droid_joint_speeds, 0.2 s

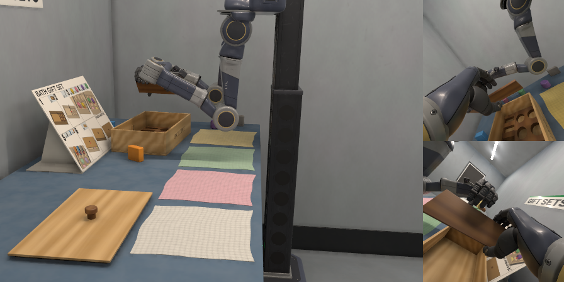R joints 13 22 -11 87 87 -93 -71, 436 -12 222, 0 71 -71, 1 71 71, 63, tips 15 9 124, 21 87 125, 4 87 125, -13 88 121, -27 84 109. L joints 4 9 4 108 86 -102 -64, 346 23 247, 0 -71 -71, 2 71 -71, 40, tips 15 -19 124, 21 -74 125, 4 -75 125, -12 -75 122, -28 -77 109. Torso joints 636. Base. Camera 34 1750 475, 8 -96 -26, -100 -8 2

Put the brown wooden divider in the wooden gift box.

[0.00, 0.00, 0.00, 0.00, 0.00, 0.00, 0.00, 0.49, 0.007, 0.003, -0.002, 0.000, 0.000, 0.000, 0.000, 0.000, 0.000, 0.000, 0.000, 0.000, 0.000, 0.000, 0.000, -0.10, -0.10, -0.07, -0.07, -0.09, 0.17, -0.16, 0.58, 0.000, 0.000, 0.000, 0.000, 0.000, 0.000, 0.000, 0.000, 0.000, 0.000, 0.000, 0.000, 0.000, 0.000, 0.000, 0.000, 0.000, 0.000, 0.00]
